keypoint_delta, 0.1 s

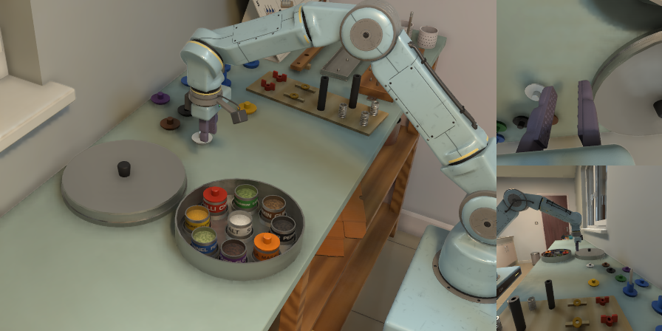R -49 821 1217, 1 100 0, -45 0 -89, 26. Camera 920, 3 59 80, 100 -5 0

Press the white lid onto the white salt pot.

R492504553499500501499500501
